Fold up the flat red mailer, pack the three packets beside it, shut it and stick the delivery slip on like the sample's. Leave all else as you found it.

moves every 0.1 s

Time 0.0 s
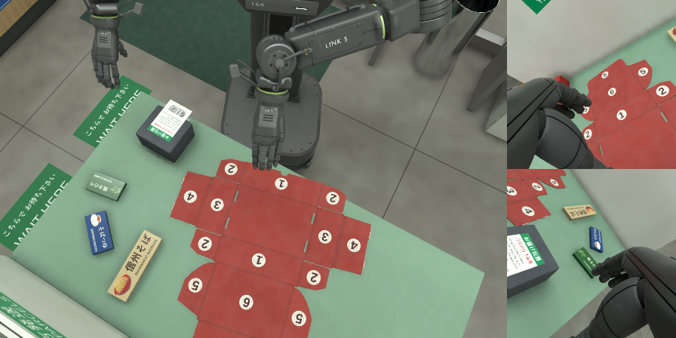C569 R412718402500600500489500401080t513490603i518589604m503590605r489590602l476588586e415626486 L504694339500600500511500599080t513510603i518411604m503410605r489410602l476412586e579641391

R502501501 L502500502
R502499501 L502499501
R502494501e493498492 L502495501e492498497
R502488502e493491493 L502488501e492492497
R502480502e493484492 L502480502e492484497
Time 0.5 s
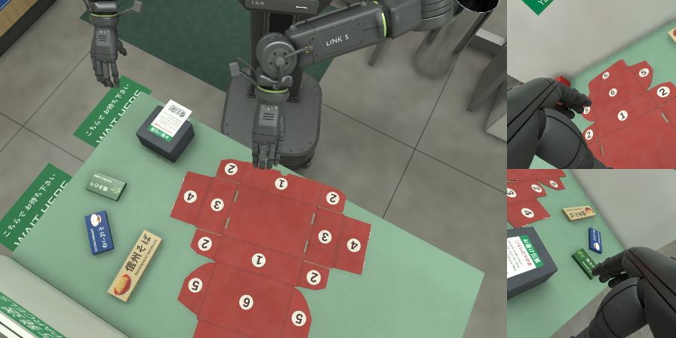C569 R412715402500600500489500401080t513490603i518589604m503590605r489590602l476588586e415625486 L504691339500600500510500599080t513510603i518411604m503410605r489410602l476412586e579639391

R501474502e495478492 L501474502e492479497
R501468501e498473493 L501468502e491476498
R501469501e497474493 L501469501e491476498
R502471501e495476493 L502471501e492477497
R502473501e493477492 L502473501e492478497
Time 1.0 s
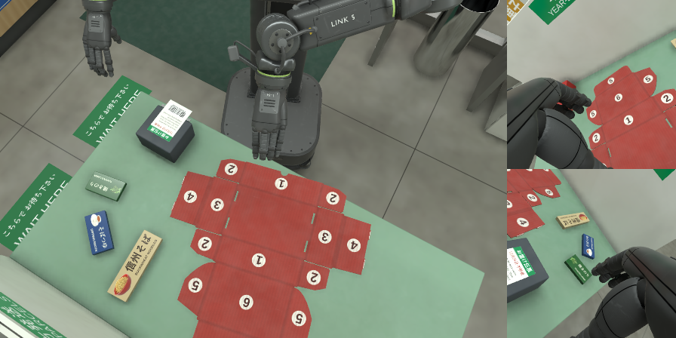C569 R412703402500600500489500401080t513490603i518589604m503590605r489590602l476588586e417613486 L504679339500600500511500599080t513510603i518411604m503410605r489410602l476412586e579628391

R502473501e493477492 L502473501e492477497
R502474501e492478492 L502474502e492478496
R502474502e492478492 L502473502e491477497
R502473502e492478492 L502473502e491477496
R502473502e492477492 L501473502e491477497
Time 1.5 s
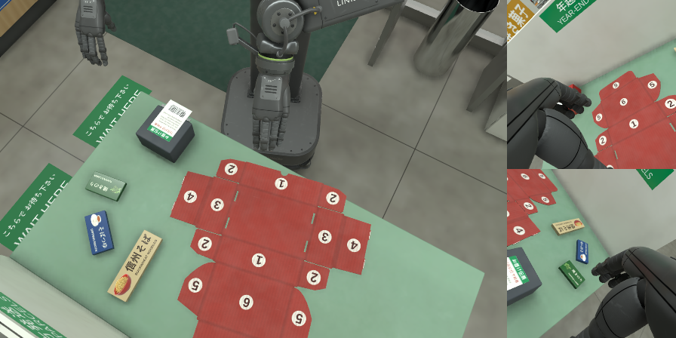C569 R412692402500600500489500401080t513490603i518589604m503590605r489590602l476588586e417602486 L504668339500600500510500599080t513510603i518411604m503410605r489410602l476412586e580617391

R501473501e492477492 L501473502e491477496
R501472501e493477492 L501472502e491477497
R502473501e492478492 L502473501e491478497
R502474501e492478492 L502474501e491478497
R502474502e492478492 L502474501e491478496
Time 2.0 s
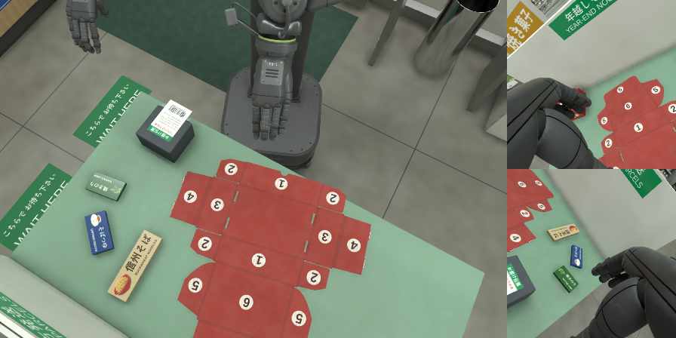C569 R412680402500600500489500401080t513490603i518589604m503590605r489590602l476588586e417591486 L504657339500600500511500599080t513510603i518411604m503410605r489410602l476412586e579606391

R502474502e492478492 L502474502e491478496
R502475502e490479491 L502476502e491478496
R502480501e486483491 L502480502e491480495
R502487501e487490491 L502487502e490487495
hold
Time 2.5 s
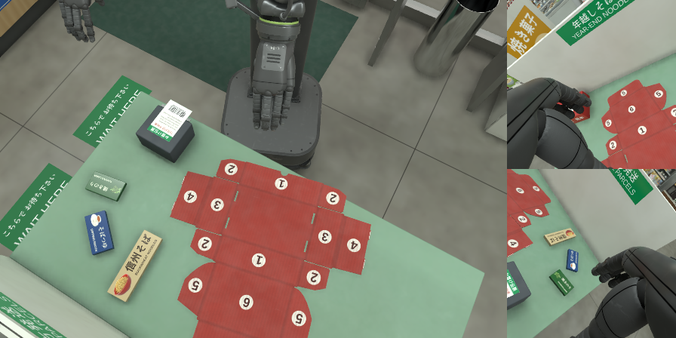C569 R412672402500600500489500401080t513490603i518589604m503590605r489590602l476588586e415581486 L504648339500600500511500599080t513510603i518411604m503410605r489410602l476412586e580595391

hold
hold
hold
B504502498
B513507495
B523512491
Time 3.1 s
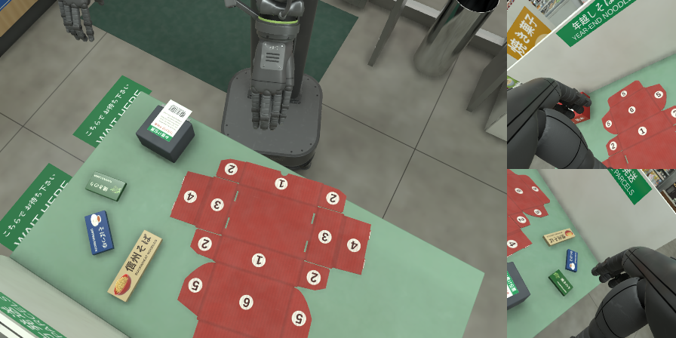C569 R412671402501600500489500401080t513490603i518589604m503590605r489590602l476588586e416581484 L503647338500600500511500599080t513510603i518411604m503410605r489410602l476412586e580595389

B533517487
B541521484
B548525481
B553527479
B556528478
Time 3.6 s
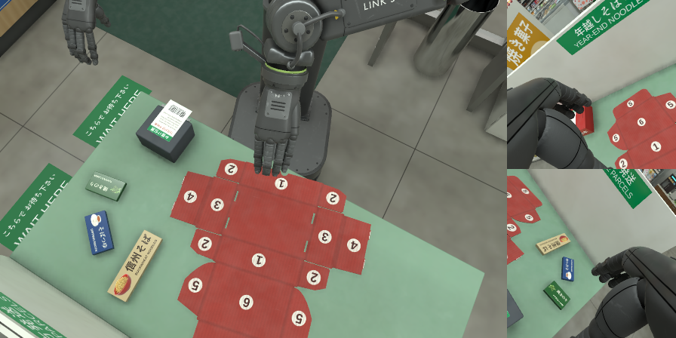C569 R418672385500600500483500401080t513490603i518589604m503590605r489590602l476588586e423582466 L504648316500600500517500599080t513510603i518411604m503410605r489410602l476412586e581596362

B557528477
B555528478
B552527479
B546524481
B540521484
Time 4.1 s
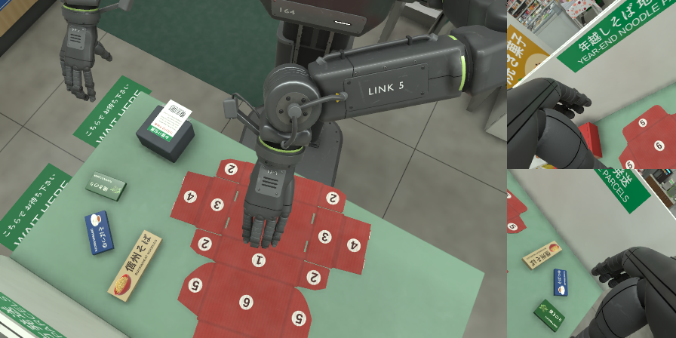C569 R421672363500600500475500403080t513490603i518589604m503590605r489590602l476588586e434581445 L502648288500600500525500597080t513510603i518411604m503410605r489410602l476412586e582595328

B531517487
B522512491
B512506495
hold
hold
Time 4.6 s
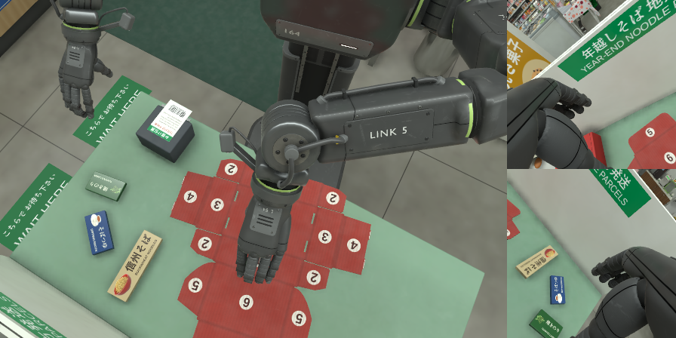C569 R422672356500600500472500404080t513490603i518589604m503590605r489590602l476588586e437581437 L500648278500600500528500596080t513510603i518411604m503410605r489410602l476412586e582595316

hold
hold
hold
hold
hold
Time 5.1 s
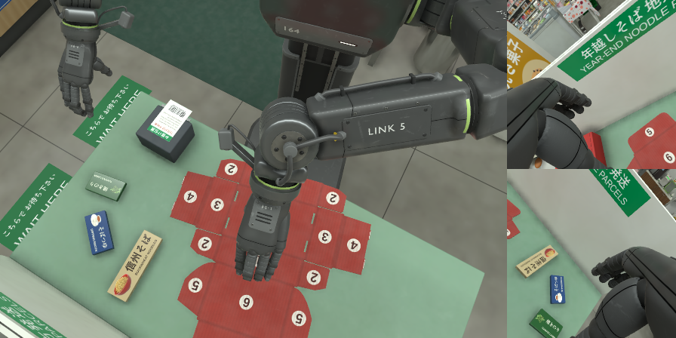C569 R421672356500600500472500404080t513490603i518589604m503590605r489590602l476588586e437582436 L500648278500600500528500596080t513510603i518411604m503410605r489410602l476412586e582596316

hold
hold
hold
hold
hold
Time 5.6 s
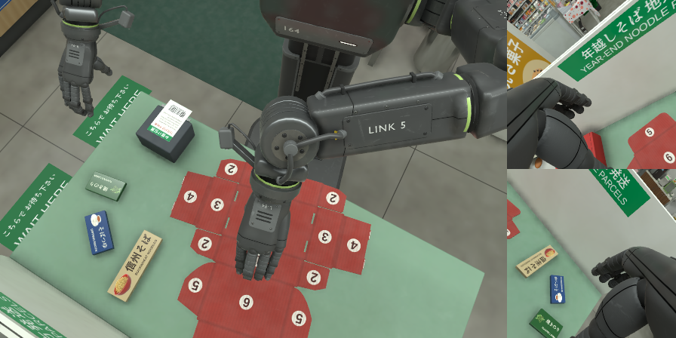C569 R421672356500600500472500404080t513490603i518589604m503590605r489590602l476588586e437581436 L500648278500600500528500596080t513510603i518411604m503410605r489410602l476412586e582596316

Lm500501500
Li498500500m500513500r500507501l500501501
Li497500500m500540488r500532497l501517506
Li496500500m501546471r501553476l505544499
Li497500500m502535461r502546460l506552476
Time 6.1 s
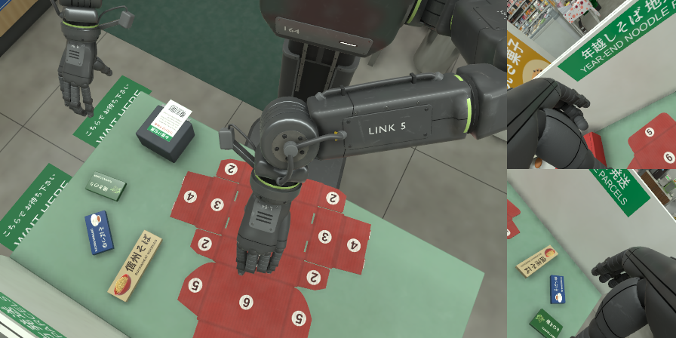C569 R421672356500600500472500404080t513490603i518589604m503590605r489590602l476588586e437581436 L500648278500600500528500596068t513510603i515411604m503448593r490444598l478432592e582596316

Lm502515469r501523459l504535460
Lr501504476
Lr500500491l500501487
Lr500499497l500499496
Rm500499500 Lr500500498l500499498
Ri498500500m500487500r500493501l500499501 Ll500499498
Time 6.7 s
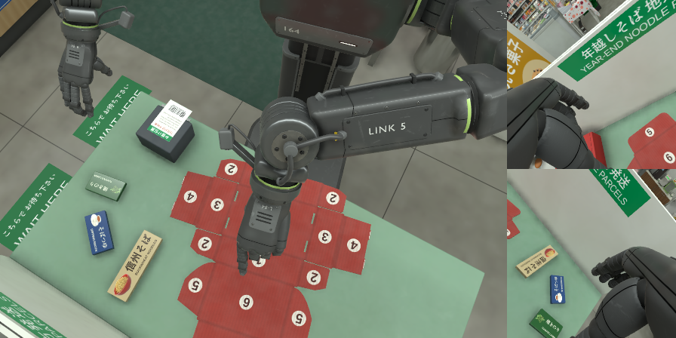C569 R421672356500600500472500404080t513490603i518589604m503589605r489590602l476588586e437581436 L500648278500600500528500596060t513511603i513412604m505463563r491466556l482467552e582596316

Ri497500500m500460488r500468497l501483506
Ri496500500m501454471r501447475l505456499 Ll501500499
Ri497500500m502465461r502455458l506448476
Rm502485469r501477462l504465460
Rr501496479l501489469
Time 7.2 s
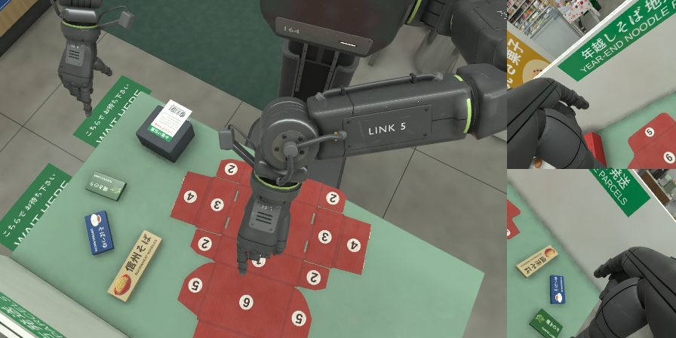C569 R421672356500600500472500404061t513490603i513589604m505538568r491534565l482532566e437581436 L500648278500600500528500596060t513511603i513412604m505463563r491466555l482467550e582596316

Rr500500494l500501486
Rr500500498l500500495
R504505497500498499500t500505501i500495501r500500496l501500497e490510500 L505506501501503501500t500495501i500506501
R509516490499493497500t500509500i499490499e476526499 L510518501502508501500t500491500i499511497
R514528482499489494500t500511495i500488494e464538492 L516532501504513502500t500489495i500512492
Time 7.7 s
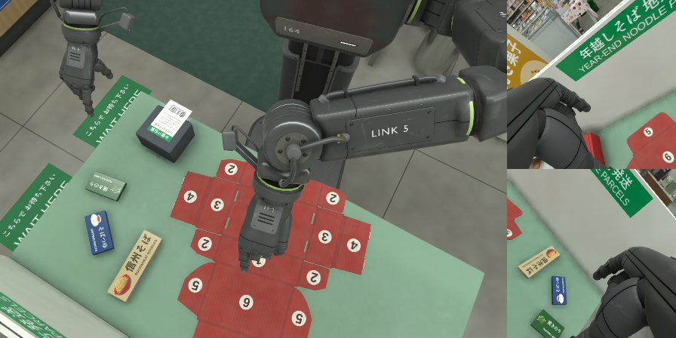C569 R422674355502600500475500403053t513494604i513583605m505537563r491534556l482533551e434584437 L501650279500600501530499595052t513506604i513418606m505463563r491466555l482467550e583597315

R517537476499485491500t500513489i500487487 L521543500507518503500t500487489i500509489
R520543471498483488500t500512487i500490488 L524550499510522505500t500488488i500509489
R521548468496481487500t500510492i500493494 L527555499514524506500t500490492i500504495
R524551467494479487500t500506498i500496499m500500499r500500499l500500499 L529559499516525507500t500494499i501506498m500500499l500500499e538548488
R526554466491477490500t500499499i500500499m499500500r501500500 L531562500516525507500t500502499i500499498m499500500l500501500
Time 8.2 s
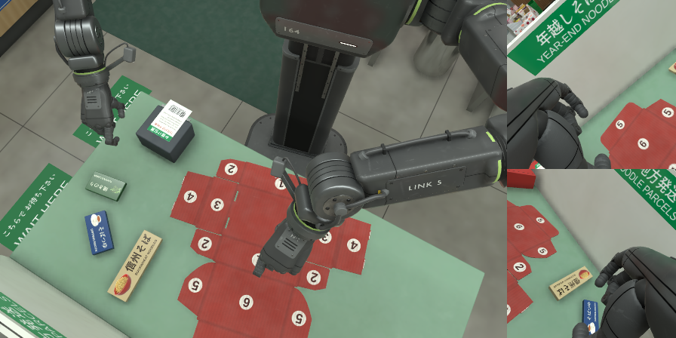C569 R430692343518598499499499400027t513512592i513567592m505537562r491534555l482533550e417609430 L510670278496599516558489581028t513488592i513432593m505463562r491466555l482467550e598612309

R527556465488474494500t500503499i500498499r501500500 L531565500516524508500t500500499i500499500
R528558463485472500500t500501498i500499499r500500501 L532568500514523508500t500492497i501508497m500500499r500500499l500500499
R530560462484471505500t500502499i500499500r499500500l500500501 L533570500512521508500t500500499i500503500m501500500r500500501l500499500
R531560462483470511500m501500500 L534571500508520508500t500497499i500503499e519558504
R531560462484469514500 L534571501504518508500t500502500i499497501m500500501r500500501e516554507
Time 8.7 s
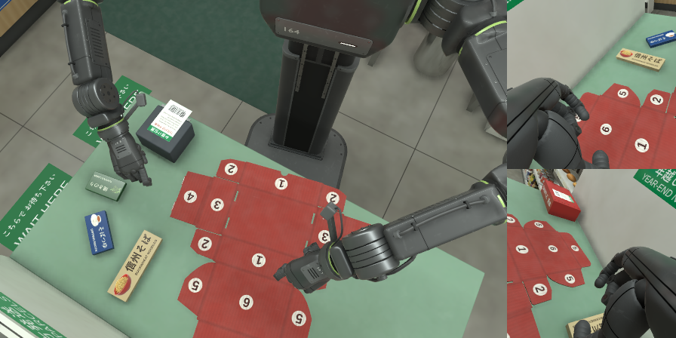C569 R441716328521597489537482409025t513513591i513566591m505537562r491533556l482533550e413653423 L522698279494593537581483555024t513487591i513436591m506463562r491466556l482467550e609636308

R531559462485469517500 L534570502499517508500i500498500e515551510
R530557463488470516500 L533569503494517508500e514549513
R530555464492472515500 L533567503489518508500e513547515
R527551466495475512500 L531565504485520508500e512544517
R525548468498478509500 L530563504482521508500e509543518
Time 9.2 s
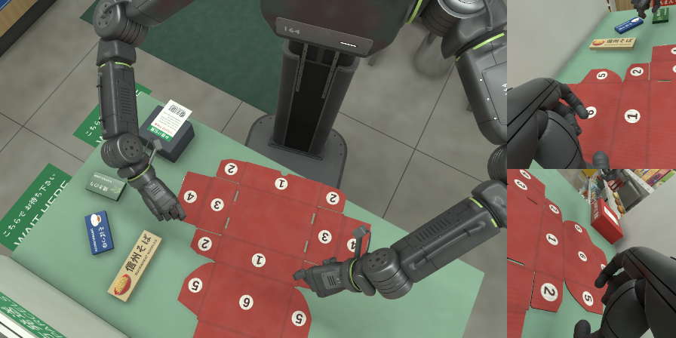C569 R452740312508598480574480436025t513513591i513566591m506537562r491533556l482533550e426680405 L535727280493595531594496534025t513487591i513434591m505463563r491466556l482467550e615655313

R522544470500481506500 L528559504480522508500e508541520
R519539473501483503500 L526555504479522508500e505539520
R516533477502486501500 L524550504479522507500
R513527482502489500500 L522545504480521506500
R510519487501492500500 L518538504483519505500
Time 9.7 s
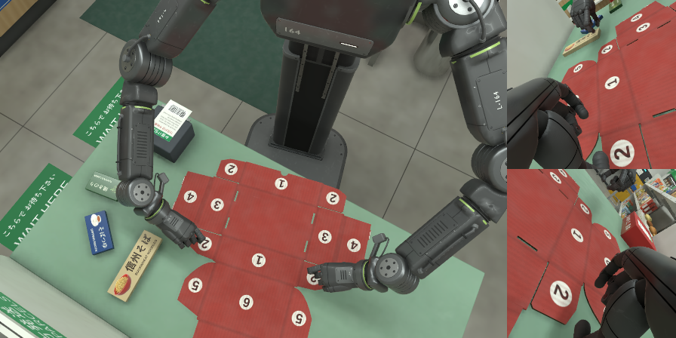C569 R460756301509598483588484455025t513513591i513566591m506537562r491533556l482533550e439689385 L546749280488599507599512502025t513487591i513434591m505463563r491466556l482467550e618671321

R506511493 L515532504488515504500
L511523503492511502500
R501501501500500500500
L503505502
hold
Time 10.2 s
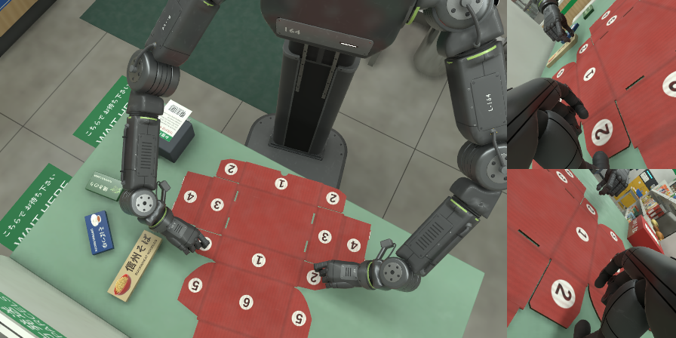C569 R462759299510598484590484458025t513513591i513566591m506537562r491533556l482533550e443689380 L550759281485599498598515486025t513487591i513434591m505463563r491466556l482467550e616678325

hold
L500499500
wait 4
R500498502
R501498502 L500498501
hold
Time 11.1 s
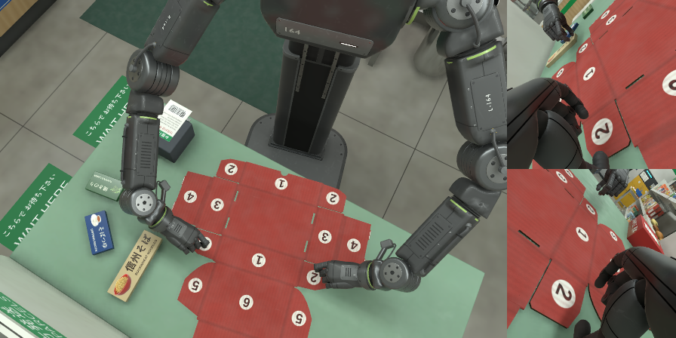C569 R461759299510598484589484458025t513513591i513566591m506537562r491533556l482533550e442689381 L550759280485599497598514486025t513487591i513434591m505463563r491466556l482467550e616678325

hold
hold
R502507500 L498507502
R503515499 L496516502
R504522498 L494522502
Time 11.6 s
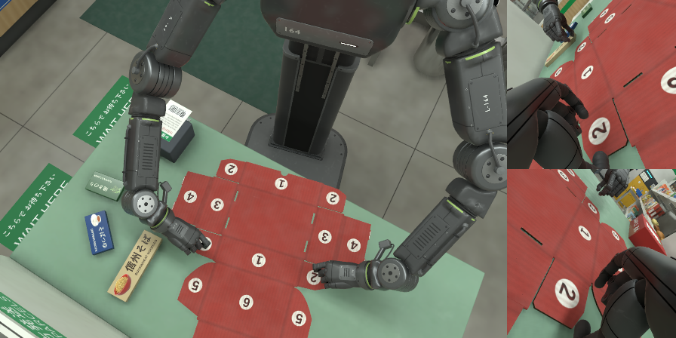C569 R462762299510598484589484458025t513513591i513566591m506537562r491533556l482533550e444690380 L549761280485599497598515486025t513487591i513434591m505463563r491466556l482467550e614679325

R503523498 L494523502
R503519499 L496520502
R502514500 L498515502
R502510501 L499511502
R501507502 L500507501
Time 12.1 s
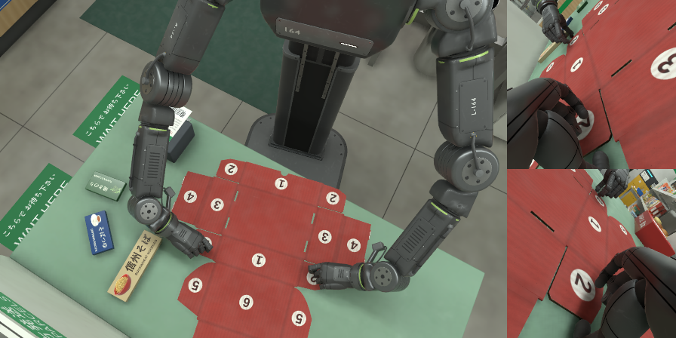C569 R463769298510598484589484458025t513513590i513566591m506537562r491533556l482533550e450691375 L548769281485599498598515486025t513487591i513434591m505463563r491466556l482467550e607684326

hold
L500502501
hold
hold
R504502500t501499501 L496501502
R507501499t502499501 L493500503
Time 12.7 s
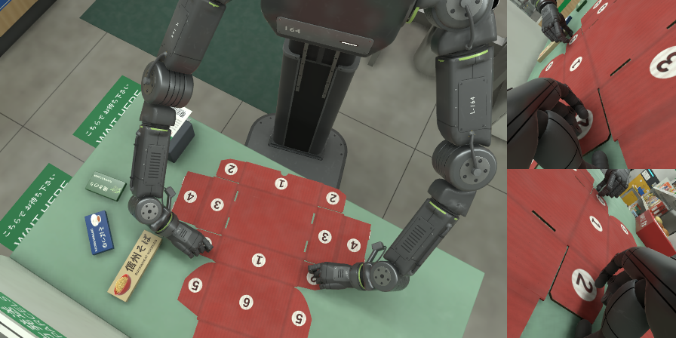C569 R463769298509598484590485458025t512514590i513566591m506537562r491533556l482533550e451691374 L548769281486599497598514486025t513487590i513434591m505463563r491466556l482467550e606684326

R509500498 L491500503500500501500t501501500
R509500499t502499501 L492500503
R506497500 L495497502
R505493501 L496493503e503494497
R504488500 L496488502t501499500
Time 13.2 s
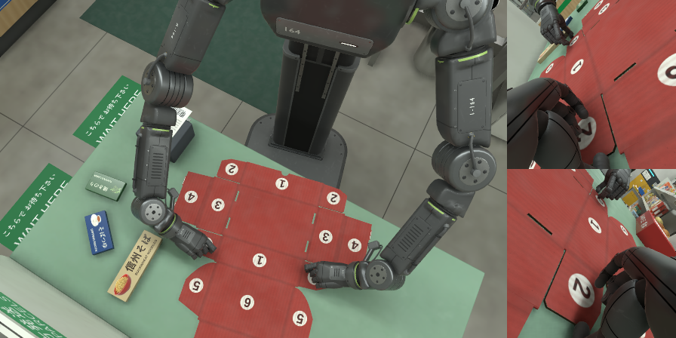C569 R465768298509598484590485458027t513511592i513566591m506537562r491533556l482533550e451691375 L545769281485599497598514486027t513489591i513434591m505463563r491466556l482467550e606684326

R505484500 L495483503
R508480500t501502499 L494479504
R510477499t501503498 L491477505t501497499
R514476498501501499500t501504498 L487476505t501496499
R517477496502503498500t501505497 L483477506501500500500t501495498
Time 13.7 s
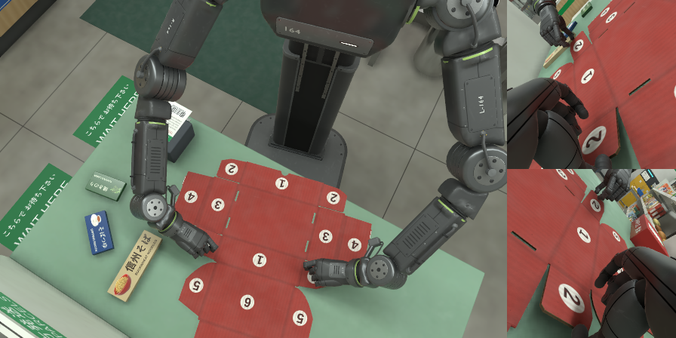C569 R467761297509598484590485458029t513510592i513566591m506537562r491533556l482533550e446690378 L543761282485599497598514486029t514490592i513434591m505463563r491466556l482467550e611679324

R521480494503506498500t502506497 L479480507502500500500t501494498
R525485492503509497500e497499500 L475484509
R528491490503511497500t503505498e501501498 L472491510503500501500t500494498
R529498490503512497500e506503497 L470498510t501494498
R529505489503512497500t503502499e511506496 L468505510503500501500
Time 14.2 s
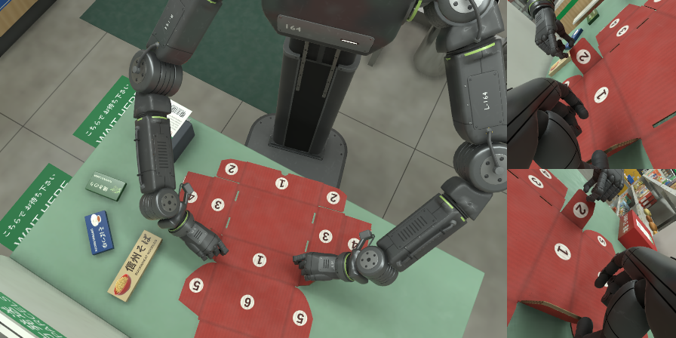C569 R476752294509599487584486447022t513517588i513566591m506537562r491533556l482533550e444689378 L535752284486599498598514486023t513484589i513434591m505463563r491466556l482467550e611675321

R528510489503512497500 L468510509503501500500
R527513489503513497500t503496502 L470513508t502503502
R525514489503513498500t502492503 L472514507503500500500t502507504
R525509489502513498500t501495502 L474512508t500509503
R525507493501512499500t500496501 L476508510t499506502
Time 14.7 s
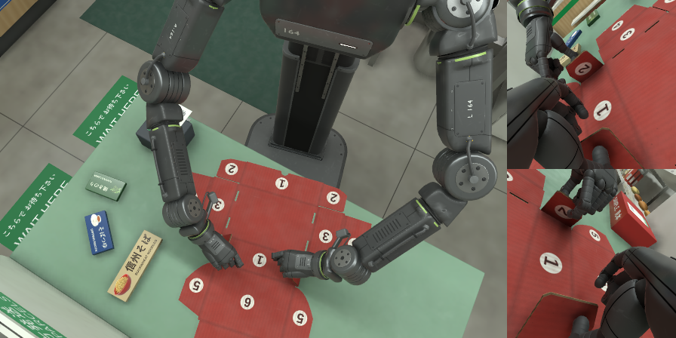C569 R486757289510599490573486433025t516514590i513566591m506537562r491533556l482533550e449692376 L523757287487599502598514487023t515485590i513434591m505463563r491466556l482467550e601678320

R522510496500512500500 L479510511e476507502
R519514496499511500500 L481514509t499503501
R515517495499508500500 L484516506
R512517496t501500500 L488517504
R508512498 L493511503t500499500
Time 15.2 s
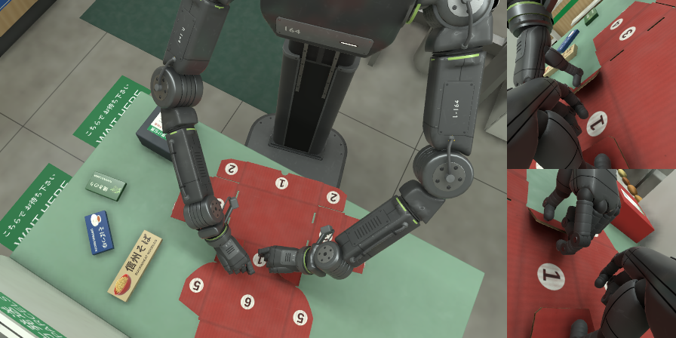C569 R494762287509599489563486423027t516512590i513566591m506537562r491533556l482533550e456695375 L515762290486599502598514487028t514490591i513434591m505463563r491466556l482467550e592682322

hold
L499501502t500498499
Rt501501500
Lt501498499
R500499501 Lt502499500
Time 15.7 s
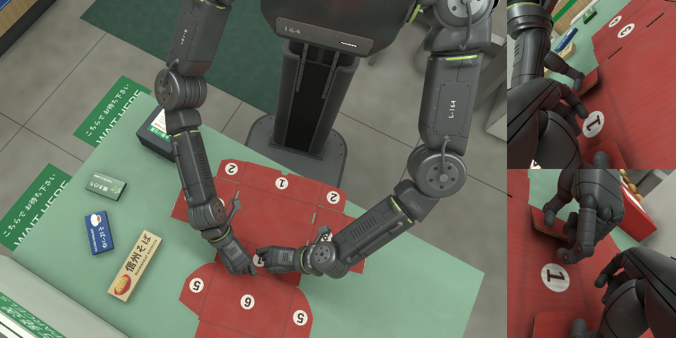C569 R495764287509599489563486423026t517512590i513566591m506537562r491533556l482533550e458695374 L514764290486599502598514487026t514488590i513434591m505463563r491466556l482467550e591683323

R501501501 L499502501t502499500
R502505501 L498506501t502500500
R503508501t499500500 L498508502
L499506502
R501504500 L499503502
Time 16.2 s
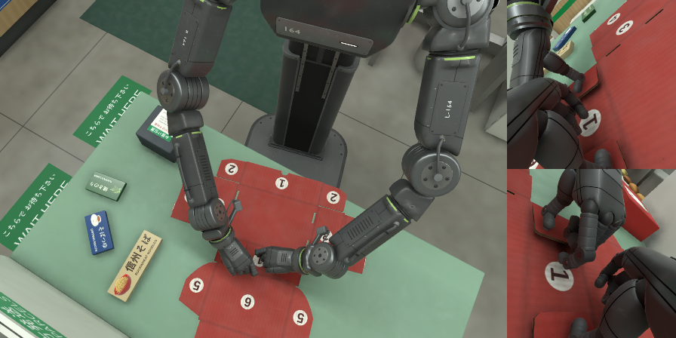C569 R495766287509599489563486423026t517513590i513566591m506537562r491533556l482533550e459695374 L514766290486599502598514487025t516487590i513434591m505463563r491466556l482467550e588684324

Rt498500500
R498495501 L502495500
R494485503t498501500 L507485498
R486475505500497500500 L515475496
R478470510500490500500 L524470494
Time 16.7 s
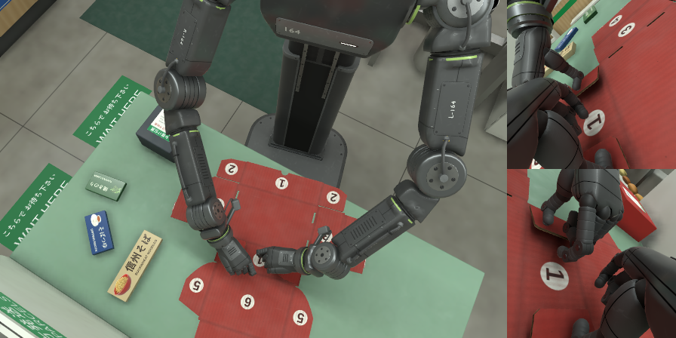C569 R493763287509599489563486424025t515513590i513566591m506537562r491533556l482533550e456695375 L515763290486599502598514487026t516487590i513434591m505463563r491466556l482467550e592682322

R472473513499485500500 L532473493e535482491
R468480515498482501500t499500500 L536480491499501500500t498500500e533485495
R471479517497483500500 L534479495499501501500t497500500e533485497
R480467519497486500500 L527468503500502502500e537481498
R489462530498486498500 L525463515501503504500e542481502
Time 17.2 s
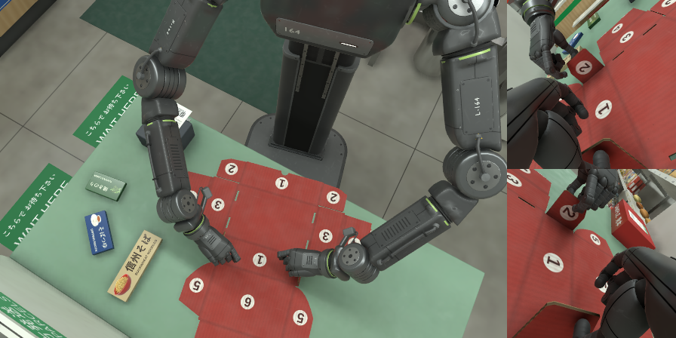C569 R482752293511599488578484439025t514513590i513566591m506537562r491533556l482533550e445690380 L528752287485599501598515486025t514487590i513434591m505463563r491466556l482467550e608675320

R492470547499483497500 L531470528503505506500e546486510
R490482565501478497500 L543482538504506507500e551492520
R485491580503474497500 L556490545504506507500e557493529
R479495582503475498500 L564495542503505504500e556490532
R472497575503480500500 L565498531501503501500e549486530
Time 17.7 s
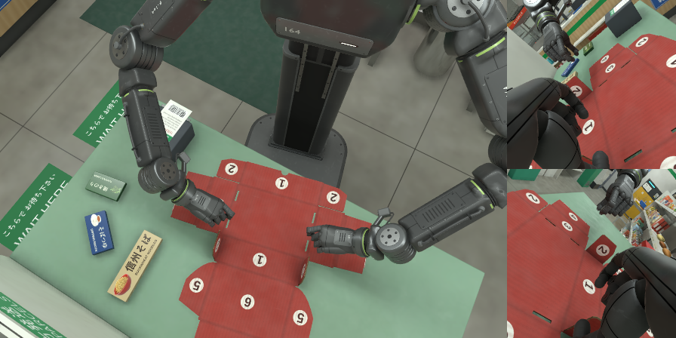C569 R477744318516598492592482465025t514513590i513566591m506537562r491533556l482533550e431685396 L546744301478597505595523480025t513487590i513434591m505463563r491466556l482467550e630669328

R462507558503489501500 L563509516500501497500e535489524
R452524541503498502500 L560527500499499494500e519498517
R446541527502505502500 L556542491498499493500e506508511
R447550520501507502500 L550549487498499493500
R458544514500505502500 L538541490
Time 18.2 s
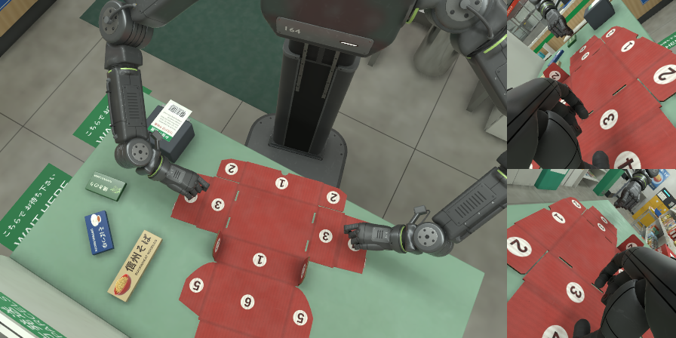C569 R458754335515599495594485469025t514513590i513566591m506537562r491533556l482533550e427682407 L570755302484599504596517480025t513487590i513434591m505463563r491466556l482467550e638669335

R475528510500503502500 L522525495499500497500
R489513505 L510511499
hold
hold
hold
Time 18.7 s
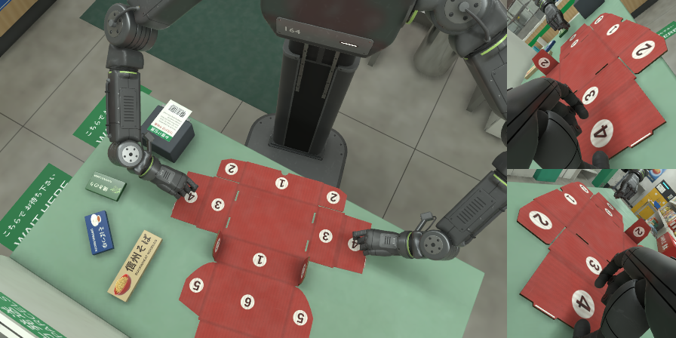C569 R452761337513599495593486466025t514513590i513566591m506537562r491533556l482533550e428684408 L576761301486599503597514479025t513487590i513434591m505463563r491466556l482467550e637672336

hold
hold
hold
R500500500
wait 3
R502508501 L500508502
R503517501 L500517503
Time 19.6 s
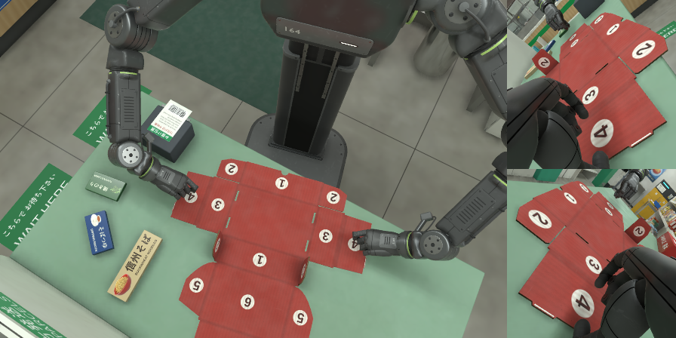C569 R452762337513599495593486466025t514513590i513566591m506537562r491533556l482533550e429684407 L576762301486599503597514479025t513487590i513434591m505463563r491466556l482467550e637672336

R504523500 L499523504500499500500
R505522499500499500500 L499522503
R506514499 L496515503
R508507499 L493507503
R509501498 L492502504
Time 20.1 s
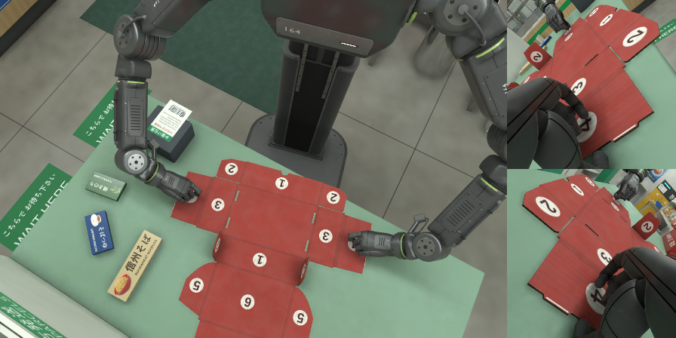C569 R454769336513599495593486467025t514513590i513566591m506537562r491533556l482533550e433688404 L575769302486599503597514480025t513487590i513434591m505463563r491466556l482467550e633677337

R508500499 L493500504t501500500
R506497499 L495497503
R505493499t499500500e496495501 L496493502
R505488500e493493502 L496488502t502499500
R505484500 L496484502
